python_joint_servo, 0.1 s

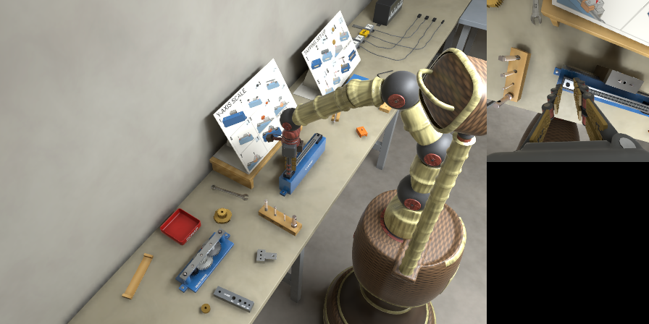R joints -2 -2 30 103 0 48 166, 507 18 124, 1 -1 -100, 29 -96 1, 26. Torso joints 163. Base. Camera 13 1050 1472, 38 -54 -75, -86 -51 -7
arm.servo_j([-0.040, -0.041, 0.530, 1.805, -0.008, 0.834, 2.893])
arm.gripper.move(0.026)
torso.move(0.163)
base.move(0.000, 0.000, 0.000)

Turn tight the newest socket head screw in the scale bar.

arm.servo_j([-0.035, -0.041, 0.529, 1.803, -0.006, 0.835, 2.677])
